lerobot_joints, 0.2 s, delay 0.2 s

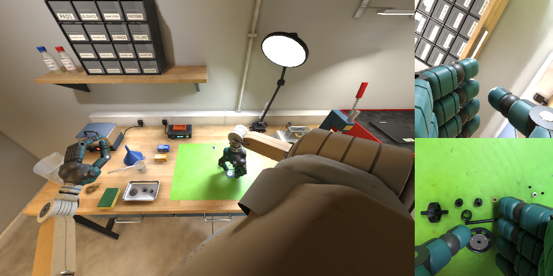R joints -16 49 108 -133 87 -27, 288 -487 35, -1 -1 -100, -81 -59 1, 34, tips 0 -31 180, 43 29 183, 14 29 183, -14 29 183, -43 29 183. L joints 30 0 57 117 -46 -82, 711 -25 287, 61 -75 25, -24 -48 -85, 11, tips 0 20 180, 43 -17 184, 14 -17 184, -14 -17 184, -43 -17 184. Torso joints 690. Camera 75 -63 731, 50 -51 -70, -72 -70 0
{"right_j1.pos": -15.9, "right_j2.pos": 49.0, "right_j3.pos": 107.7, "right_j4.pos": -133.0, "right_j5.pos": 87.0, "right_j6.pos": -27.3, "right_grip.pos": 22, "right_thumb_x.pos": 0.0, "right_thumb_y.pos": -31.0, "right_thumb_z.pos": 180.0, "right_index_x.pos": 42.7, "right_index_y.pos": 28.6, "right_index_z.pos": 183.2, "right_middle_x.pos": 14.2, "right_middle_y.pos": 28.6, "right_middle_z.pos": 183.2, "right_ring_x.pos": -14.2, "right_ring_y.pos": 28.6, "right_ring_z.pos": 183.2, "right_little_x.pos": -42.7, "right_little_y.pos": 28.6, "right_little_z.pos": 183.2, "left_j1.pos": 29.7, "left_j2.pos": -0.1, "left_j3.pos": 57.4, "left_j4.pos": 117.3, "left_j5.pos": -46.4, "left_j6.pos": -82.1, "left_grip.pos": 7, "left_thumb_x.pos": 0.0, "left_thumb_y.pos": 19.6, "left_thumb_z.pos": 180.4, "left_index_x.pos": 42.7, "left_index_y.pos": -17.0, "left_index_z.pos": 183.7, "left_middle_x.pos": 14.2, "left_middle_y.pos": -17.0, "left_middle_z.pos": 183.7, "left_ring_x.pos": -14.2, "left_ring_y.pos": -17.0, "left_ring_z.pos": 183.7, "left_little_x.pos": -42.7, "left_little_y.pos": -17.0, "left_little_z.pos": 183.7, "t1.pos": 689.6}

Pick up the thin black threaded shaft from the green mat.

{"right_j1.pos": -15.7, "right_j2.pos": 48.1, "right_j3.pos": 106.6, "right_j4.pos": -133.8, "right_j5.pos": 86.6, "right_j6.pos": -28.2, "right_grip.pos": 20, "right_thumb_x.pos": 0.0, "right_thumb_y.pos": -30.6, "right_thumb_z.pos": 180.5, "right_index_x.pos": 42.7, "right_index_y.pos": 27.2, "right_index_z.pos": 183.2, "right_middle_x.pos": 14.2, "right_middle_y.pos": 27.2, "right_middle_z.pos": 183.2, "right_ring_x.pos": -14.2, "right_ring_y.pos": 27.2, "right_ring_z.pos": 183.2, "right_little_x.pos": -42.7, "right_little_y.pos": 27.2, "right_little_z.pos": 183.2, "left_j1.pos": 29.7, "left_j2.pos": -0.1, "left_j3.pos": 57.4, "left_j4.pos": 117.3, "left_j5.pos": -46.4, "left_j6.pos": -82.1, "left_grip.pos": 7, "left_thumb_x.pos": 0.0, "left_thumb_y.pos": 20.1, "left_thumb_z.pos": 180.6, "left_index_x.pos": 42.7, "left_index_y.pos": -16.8, "left_index_z.pos": 183.9, "left_middle_x.pos": 14.2, "left_middle_y.pos": -16.8, "left_middle_z.pos": 183.9, "left_ring_x.pos": -14.2, "left_ring_y.pos": -16.8, "left_ring_z.pos": 183.9, "left_little_x.pos": -42.7, "left_little_y.pos": -16.8, "left_little_z.pos": 183.9, "t1.pos": 689.6}
